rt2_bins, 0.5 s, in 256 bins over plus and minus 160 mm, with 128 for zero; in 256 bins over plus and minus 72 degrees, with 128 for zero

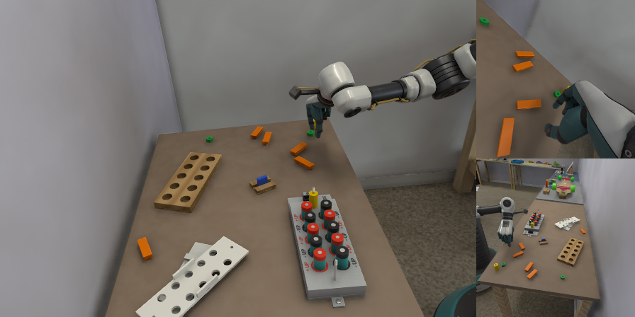R 369 -615 86, 1 -1 -100, -38 -93 0, 20, tips 15 23 124, 15 71 126, 7 43 74, -10 40 66, -21 39 59. Base. Camera 1044 154 667, -39 -74 -55, -85 52 -10

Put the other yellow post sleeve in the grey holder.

0 69 62 121 129 129 93 203 128 128 128 128 128 128 128 128 128 128 128 128 128 128 128 128 128 128
